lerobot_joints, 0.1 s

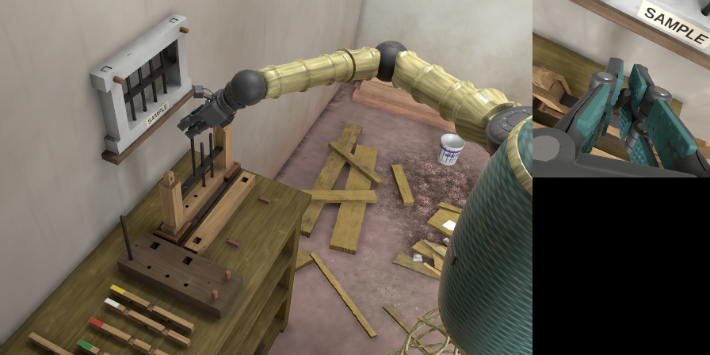R joints 65 62 117 112 44 71 56, 842 -365 329, 70 -8 -71, -11 -99 0, 9. Torso joints 783. Base. Camera 489 704 1214, 9 -72 -69, -98 -17 4
{"j1.pos": 64.8, "j2.pos": 61.8, "j3.pos": 117.1, "j4.pos": 111.5, "j5.pos": 44.4, "j6.pos": 71.4, "j7.pos": 56.2, "grip.pos": 8, "t1.pos": 782.7, "forward.pos": 0.0, "left.pos": 0.0, "turn_left.pos": 0.0}

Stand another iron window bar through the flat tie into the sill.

{"j1.pos": 63.9, "j2.pos": 62.0, "j3.pos": 118.3, "j4.pos": 110.6, "j5.pos": 44.5, "j6.pos": 70.9, "j7.pos": 55.3, "grip.pos": 0, "t1.pos": 784.0, "forward.pos": 0.0, "left.pos": 0.0, "turn_left.pos": 0.0}
